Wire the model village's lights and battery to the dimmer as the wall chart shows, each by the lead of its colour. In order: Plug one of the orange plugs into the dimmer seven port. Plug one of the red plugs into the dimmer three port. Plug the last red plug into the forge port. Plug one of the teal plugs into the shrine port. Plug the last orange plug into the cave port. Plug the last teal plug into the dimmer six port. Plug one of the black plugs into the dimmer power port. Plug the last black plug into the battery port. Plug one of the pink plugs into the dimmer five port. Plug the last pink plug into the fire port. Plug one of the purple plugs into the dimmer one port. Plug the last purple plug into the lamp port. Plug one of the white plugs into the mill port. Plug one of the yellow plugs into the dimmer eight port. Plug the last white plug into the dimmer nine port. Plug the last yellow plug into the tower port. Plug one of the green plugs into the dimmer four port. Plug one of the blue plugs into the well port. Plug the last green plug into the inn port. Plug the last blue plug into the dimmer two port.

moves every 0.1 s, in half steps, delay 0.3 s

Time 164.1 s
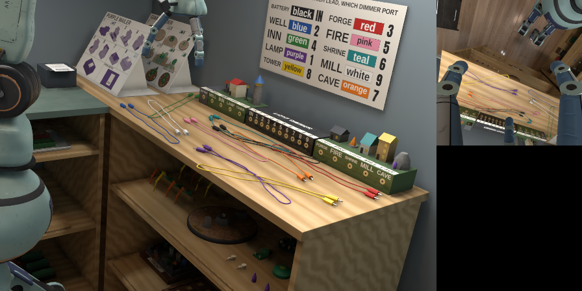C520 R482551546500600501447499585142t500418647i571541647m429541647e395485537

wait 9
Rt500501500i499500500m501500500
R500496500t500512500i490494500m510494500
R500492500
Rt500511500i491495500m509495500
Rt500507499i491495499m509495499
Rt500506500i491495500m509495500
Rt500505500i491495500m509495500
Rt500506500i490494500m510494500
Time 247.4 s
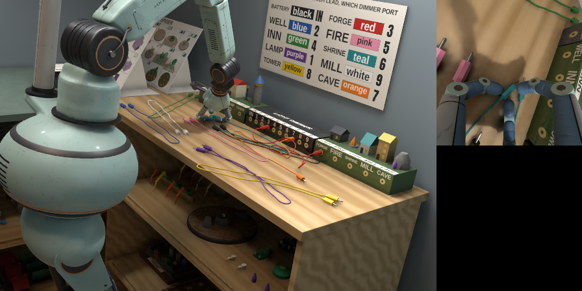C520 R506630684491582557580472554027t500479632i519511633m481511633e484505611

R501506503t500504500i495497500m504497500
Rt500504500i495497500m504497500
Rt500504500i495497500m504497500
Ri495497500m504497500
Rt500499500i499500499m501500499
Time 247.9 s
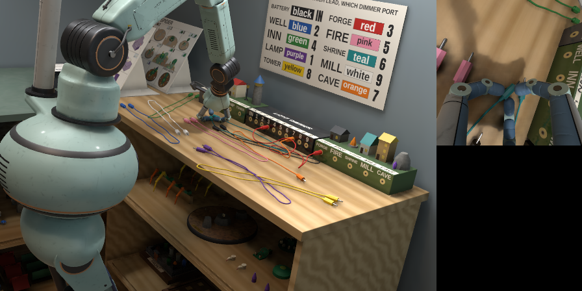C520 R506631683491582556580472554018t500483632i515508633m485509633e484505612

Rt500501499i497498498m503498498
Rt500503497i496497496m504498496
Ri496497497m504497497
R500500500i496497498m505497497
R500492500t500504498m505496496
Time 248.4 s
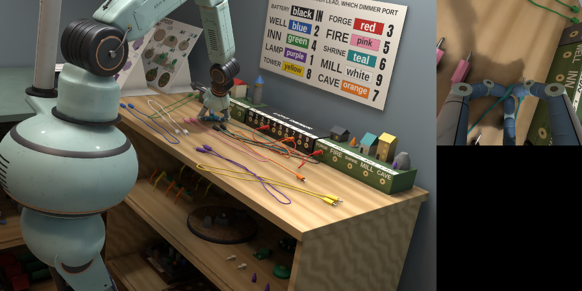C520 R506631684491582557580471553012t500485632i511507632m488507633e484505612

R500482500i498499500
R500474500t500503498i500501501m503496497
R500472500m503495497
R500474500
R500480500i501501501
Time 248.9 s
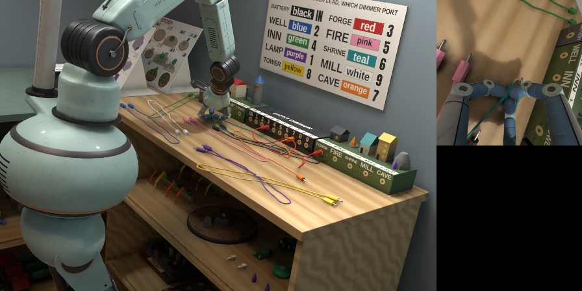C520 R506628684491582557579471553009t500486632i508504630m489508632e483504611

R500490500
hold
hold
hold
R493498508i501500501m502496498
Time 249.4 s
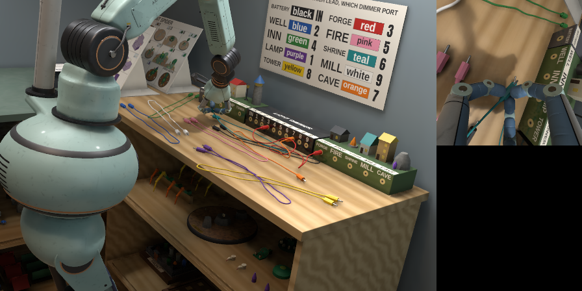C520 R506623684491582557579471553010t500485632i509505631m488507632e481500609

R482496519
R469494531m503495497
R461490543i500500501
R457488548t500504498
R455488548
R459486543
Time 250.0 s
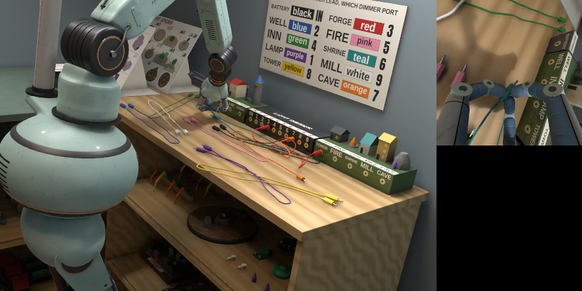C520 R503622688491582557579471554010t500485632i510505632m488507632e479499611

R466484535502502501500
R486478514504508506500
R507476492506514513500
R516486478510524521500
R517496476516534525500
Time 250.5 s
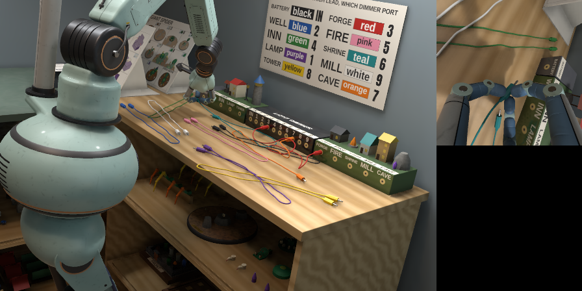C520 R491619700492582557580471553010t500485632i510506632m488507632e472499616

R519500477518540526500
R519500477518544521500
R517500476517544517500t500504497m504494496
R519500477515544512500i499499499
R518500479512544507500t500505497i498499499m505494496
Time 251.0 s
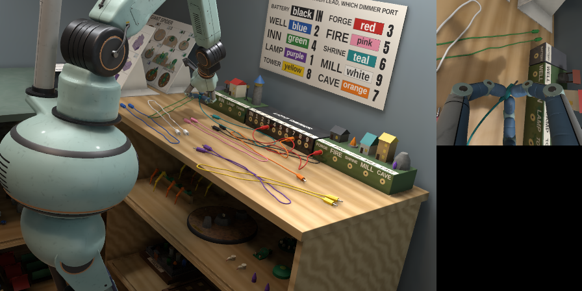C520 R494615696492574566593481532010t500486632i510506632m488507632e474496611

R516500480510542502500t500505496m505493495
R516502478508544496500
R516502478505544491500t500505497
R518500479502542488500
R518500481499542485500
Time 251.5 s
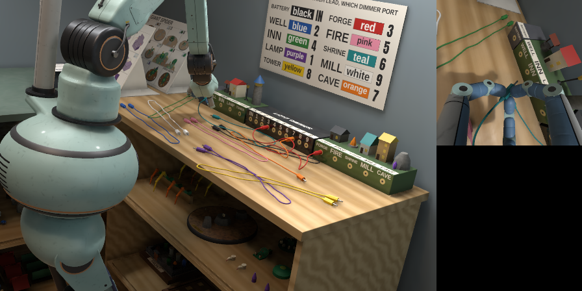C520 R500615690516564575599492486010t500486632i509505632m488507633e473495611

R515500482495544483500
R515500482493542483500
R517500483492544482500i500499500
R517500483491546484500
R516500485490548486500
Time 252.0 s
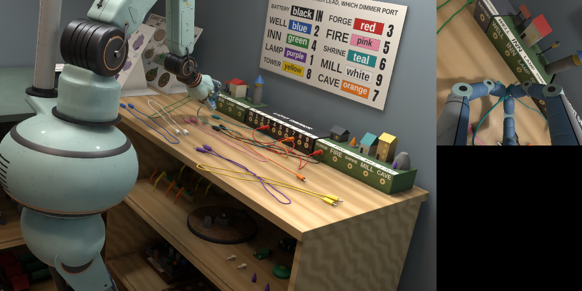C520 R506615683551559563584482449010t500485632i509505632m488507633e465495616

R516500485489552490500
R518498485489556494500
R518498485492558499500
R518498485495560507500
R519498488497562514500
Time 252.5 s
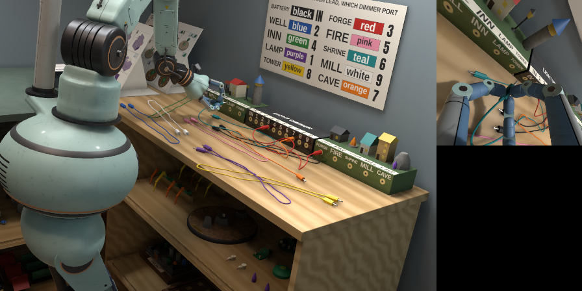C520 R512615677578555529553467422010t500485632i509505632m488507632e457500624

R522498487500562523500
R521498484504560529500t500504497m505495496
R523498478507552528500t500505496m505494495
R527498472506540525500m506494495
R534498459505524517500t500504497m505495496
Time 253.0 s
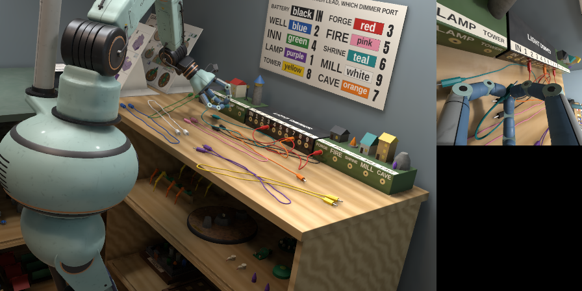C520 R517615671575563482507465407010t500485632i509505632m488506632e458507629

R537500450502510507500t500503498i501501501m504496497
R539500444501504503500
R543500441t500504497m504496496
R543498441
R540500442
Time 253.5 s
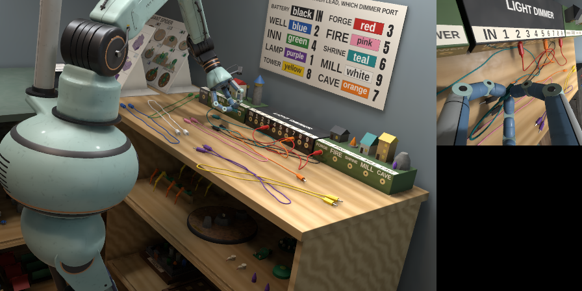C520 R524615662554577465485468407010t500485632i509505632m488507632e467507624

R540500442
R540500442
R543500441
R543500441
R542500443
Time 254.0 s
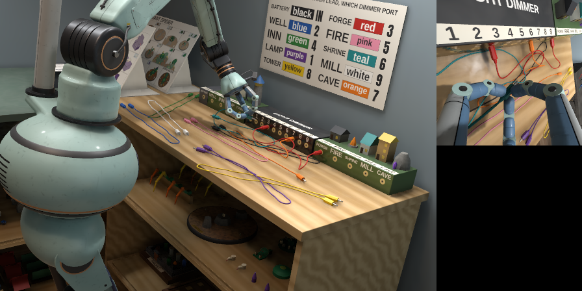C520 R536615646553577465484468407011t500485632i510506632m488507632e474502617

R540500442
R540500442
R543500441
R542500443
R540500442
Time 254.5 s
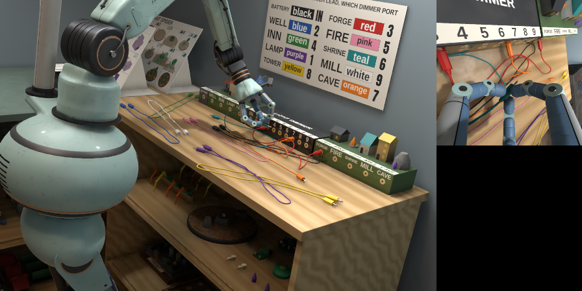C520 R548615630553577465484468407011t500485632i510506632m488507632e481498608

R540500442
R543500441
R543500441
R542500443
R540498442
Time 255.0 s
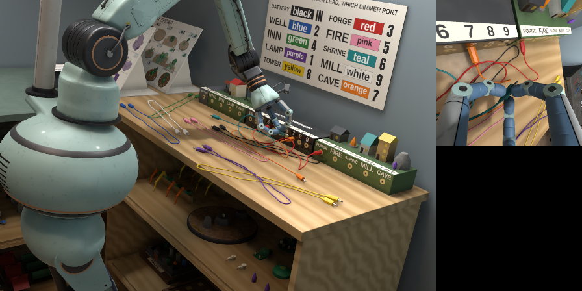C520 R558615615553577464484468407011t500485632i510506632m488507632e487497600

R540498442
R542500443
R538502448
R523500466
hold
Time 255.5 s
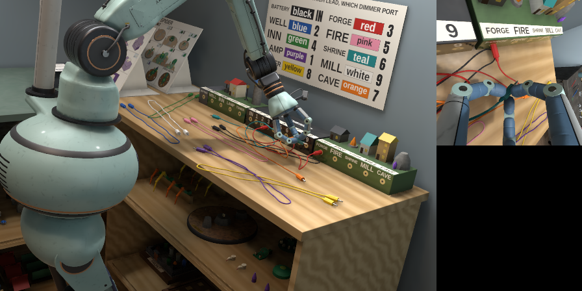C520 R571615598553577465484468407011t500485632i510506632m488507632e493497591

R500498500
hold
hold
hold
hold
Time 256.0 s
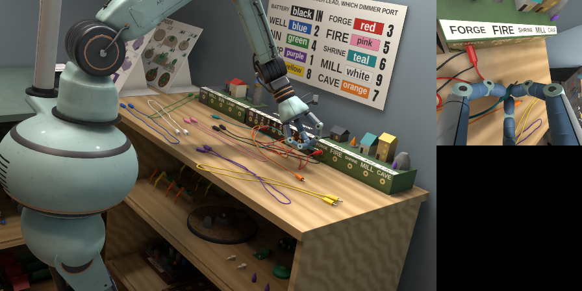C520 R576615590553577465484468407011t500485632i510506632m488507632e496497587

R517500476
R537500452
R543502439
R543502441
R542500443
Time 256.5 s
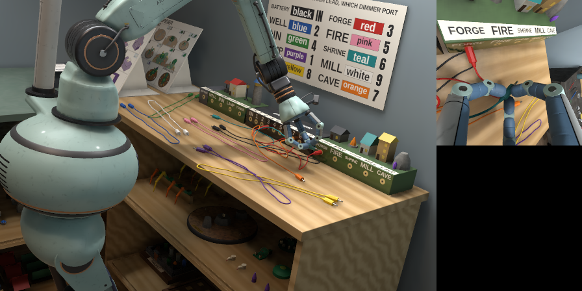C520 R578615589553577464484468407011t500485632i510506632m488507632e497497586

R540498442
R541498440
R541500445498498499500
R532502458499490497500
R520502473501480498500
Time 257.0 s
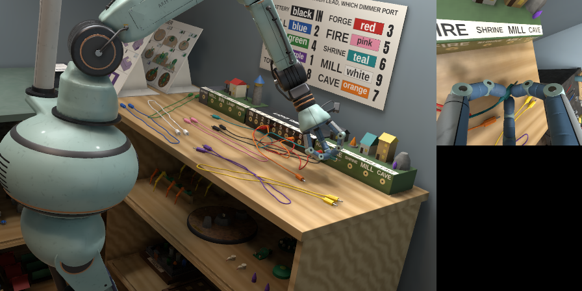C520 R590615573553577464484468407011t500485632i510506632m488507632e503500577

R507500492501470498500
R498502506499462497500
R495502513501462496500
R495504513501468498500
R496502511501472498500i499499500
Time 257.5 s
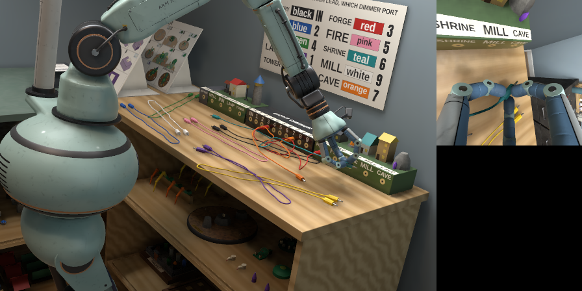C520 R597615563558576472496468405011t500485632i510506632m488507632e505500570

R496502511501472498500
R497502509501474498500
R497502509501474498500
R496502511500474500500
R497502509500474500500
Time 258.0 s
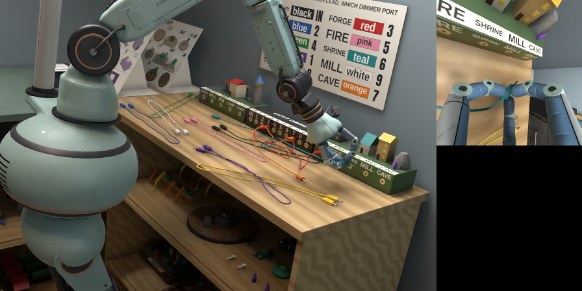C520 R596616567566575491524468408011t500485632i510506633m488507632e504498566

R497502509501474498500
R496502511501472498500
R496504511501468498500
R495504513501466498500
R495504515501462498500t500504498i499499499
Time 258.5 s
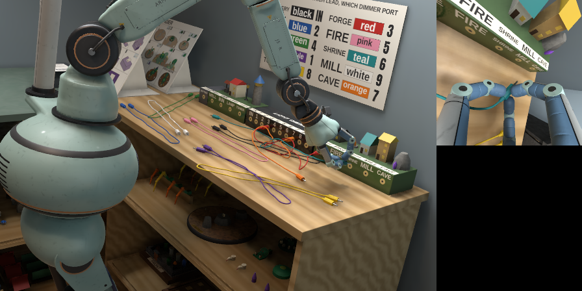C520 R595617570567574506544467417011t500485632i510506633m488507632e504497562

R496504516501458498500i498498498m505495496
R500510517501460498500t500505497m505494496
R504516518501466498500
R513526522501478498500t500504497i500500499m505495496
R522532521500490500500t500503498i501501501m504496497
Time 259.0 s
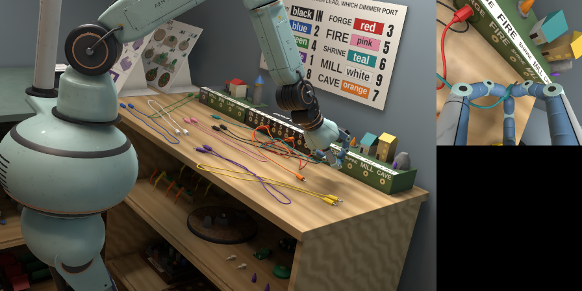C520 R594618574563573528568466435011t500485632i510505632m488507632e506499557

R522530516
R515520512t500504498
R508508507
hold
R500500500
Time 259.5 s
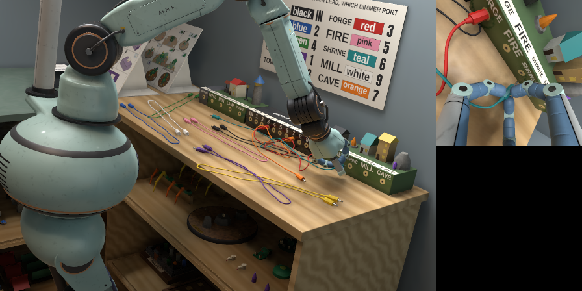C520 R597624579557572538578466448010t500485632i510505631m488507632e511507556

hold
R502500501
R507498505501494498500
R512496509501490498500
R514498509
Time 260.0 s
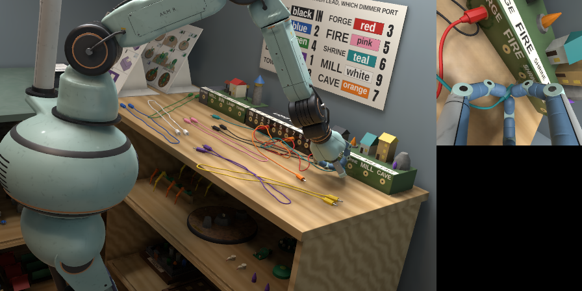C520 R598626580558572538578466448011t500486632i510505632m488507632e512508557

R510500508500498500500
R506500506
R503500503501500498500
R501500503507500492500
R500500500512502485500t500502498m503496497
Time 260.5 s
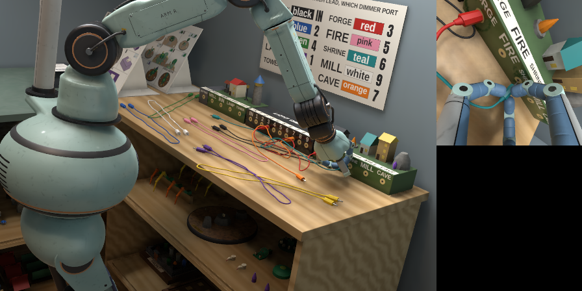C520 R601625582556572541580465451011t500486632i510505632m488507632e513510557

R500498500514504479500i498499498m503497498
R500496500515504478500
R500498500514504479500t500502499m504498498
R501500498513504481500
R503500499509502488500
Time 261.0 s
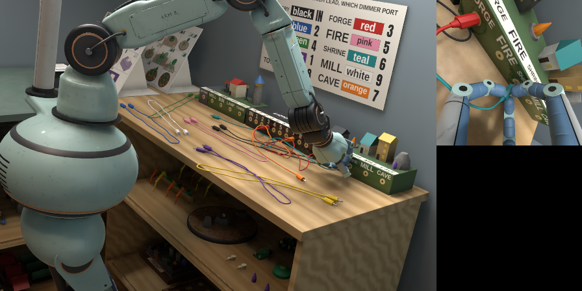C520 R601625583563563545576461448011t500485632i510505632m488507632e514512556

hold
R500500500501500498500t500503499i499500500
Rm504497498
Rm503497498
hold
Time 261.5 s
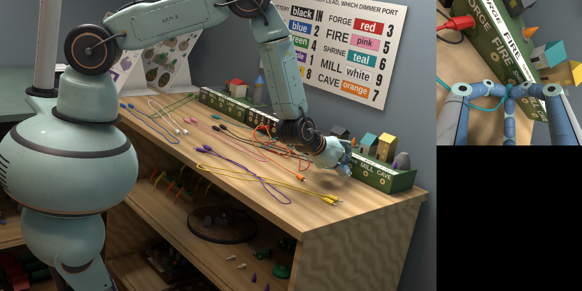C520 R602624583572550549569457442010t500485632i509505631m488508632e516515555

Rt500503498i499499499m504496497
hold
R503500503
hold
R505502504t500504498i499500500m505496497
R507502505i498499499m506496496
R507500505t500505498i497499499m506495496
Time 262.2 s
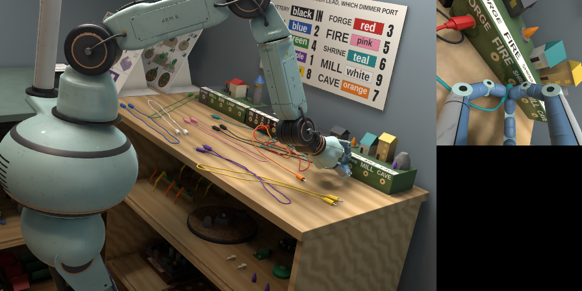C520 R602624583572550549569457442008t500485632i507504630m489508633e516515555

R507500505t500506497i497498498m507494495
Ri496498498m508494494
Rt500507496i496498497m509493493
hold
hold
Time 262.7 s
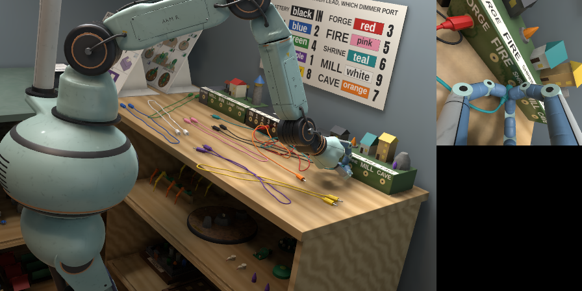C520 R602624583572550548569457442007t500486632i506503629m489508633e516516555

hold
hold
R505498504
R507498505
R507500505
R507500505
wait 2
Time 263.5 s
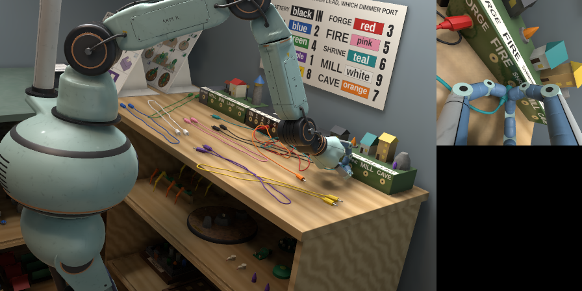C520 R603624584572550548569457442007t500486632i505503628m489508633e516516555

hold
R500500500t500505497i499500500m506495495
Rt500501499i505503503m501498498
Rt500498500i508505504m497500500
Ri509505504
Rt500498501m496500501
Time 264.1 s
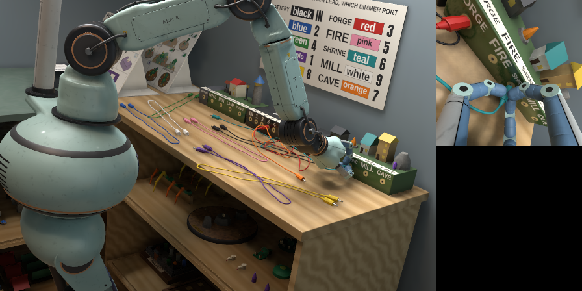C520 R603624584572550549569457442007t500486632i505503628m489508633e516516555

Rt500498500m498500500
R498500499
R489500494t500499500
R481500487t500501500
R484500486500496500500
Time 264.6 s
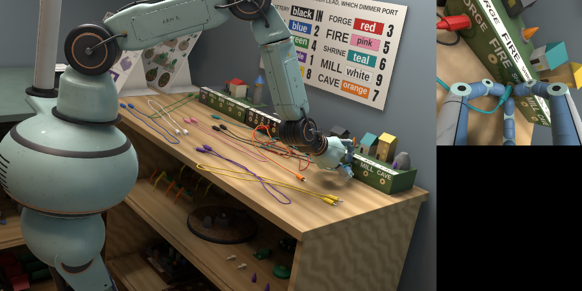C520 R603624584572549549569457442017t500483633i514508632m485508633e516516555

R491504490500492500500
R495504496
hold
hold
Rt500505500i496498500m504498500
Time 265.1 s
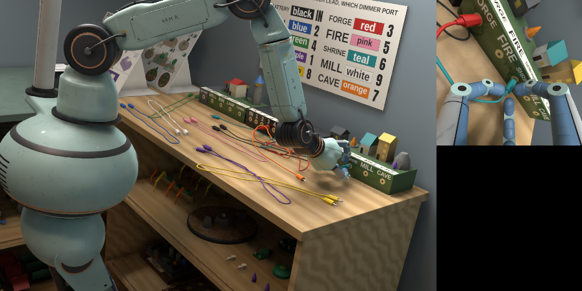C520 R600625581571549551571456444017t500484633i514508632m485508632e516516553

hold
Rt500505500i496498500m504498500
Rt500505500i496498500m504498500
Rt500504500i496498500m504498500
Rt500505500i496498500m504498500
Rt500499500i496497500m500500499
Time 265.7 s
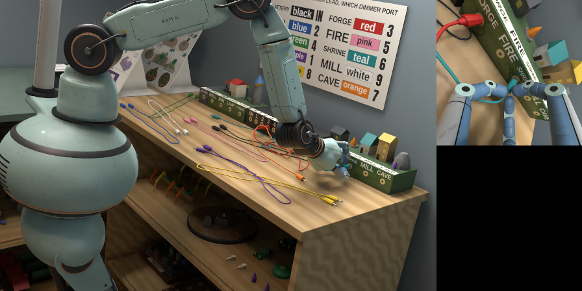C520 R600625581570549551571456444009t500488633i511506632m488506633e516516553

Ri498499500m500500499
Rt500504497i497498497m504497497
Rt500507496i495497496m507496496
R502500501t500506497i496498497m506496497
R509500505i498499499
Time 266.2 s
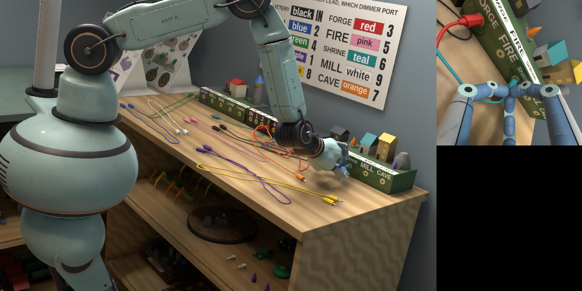C520 R600625581570549551571456444004t500490634i507504633m490506633e516516553

R514500509t500504498
R517498512t500505497i498498498
R519498513i497498498m506495496
R519500513t500506497m507495495
R517500512t500505498i498498499m506496496
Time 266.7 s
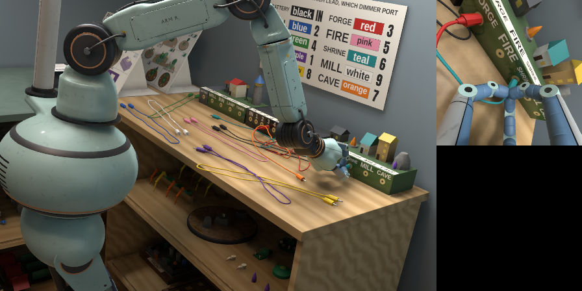C520 R600625581570550551571457444001t500491633i505503631m491506633e516516553

R517500512
hold
Ri498499499
Ri497498498
hold
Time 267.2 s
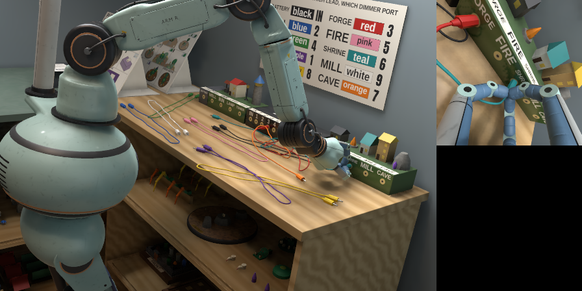C520 R601625583570550551571457445002t500490632i505503631m491506633e516516554

Ri498499499
R512500507
R508500503
R500500500
Rt500501499i501501500m502498498
Rt500493500i508505501m496502499
Rt500488501i513507502m491504500
Rt500488501m490505500
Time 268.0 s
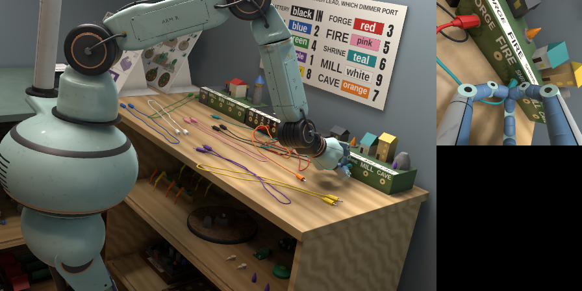C520 R601625583570550551571456444002t500491633i505503631m491506633e516516554

R500500500t500493500
Rm497502500
hold
hold
R497500497
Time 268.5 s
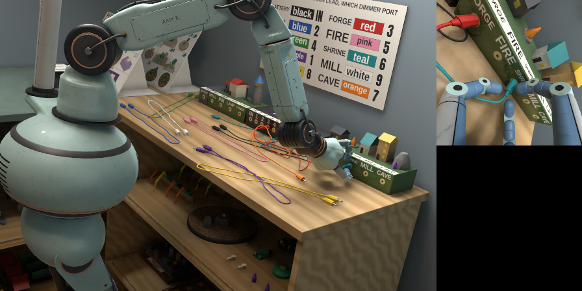C520 R601625582570549551571456444026t500479633i518510633m482510632e516516554

R493500495
R486496491
R481492487
R486494491
hold
hold
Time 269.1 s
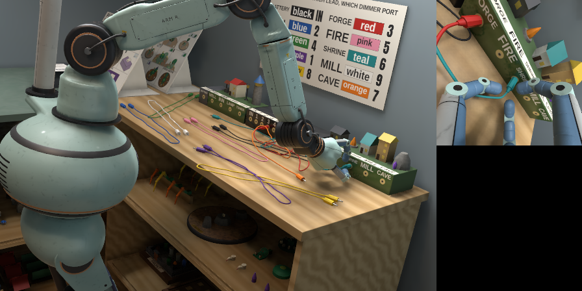C520 R600624581570549551571456444027t500478633i518510633m482511632e516515553

hold
R490492492
R478480484
R465466474499502502500
R456462474501506503500
R457466482502520505500
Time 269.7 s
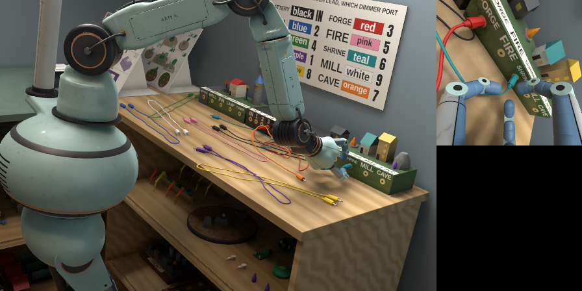C520 R597623580570550551571456444027t500478633i518510633m482511632e515513552

R463478495502534511500
R469488504502544513500
R471492509503548514500
R475496510503548514500
R476496508503548514500
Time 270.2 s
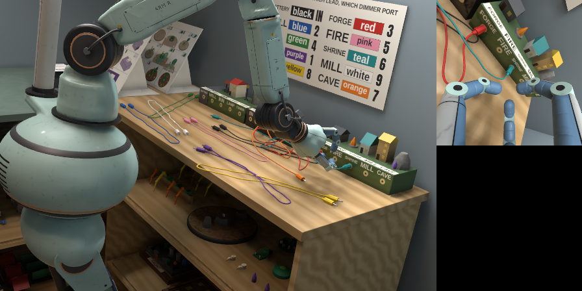C520 R588615574574551544566459437027t500478633i518510633m482511632e508501553

R476498508502546513500
R479498510502544513500
R479500510502542513500
R482500508502540511500
R483500507502538511500
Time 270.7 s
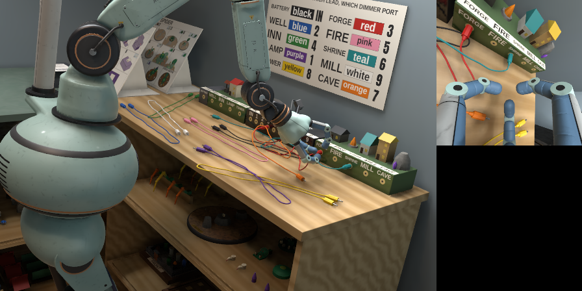C520 R580613575579561509534469411027t500478633i518510633m482511632e500493566

R485500507500536511500
R485500507500534511500
R483502507502534511500
R483502507503536510500
R483502505503536510500
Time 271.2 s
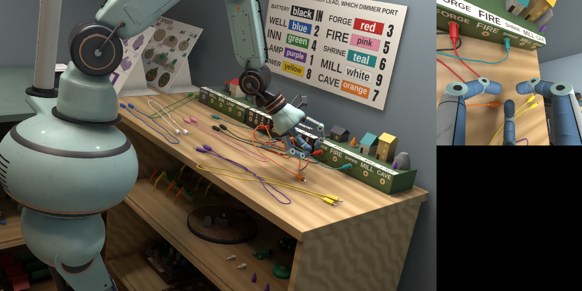C520 R575614576571569485506473404027t500478633i518510633m482511632e495491576

R483504505502538511500
R481506506502542513500
R478508507502546513500
R479512505503546514500
R485524501502538511500
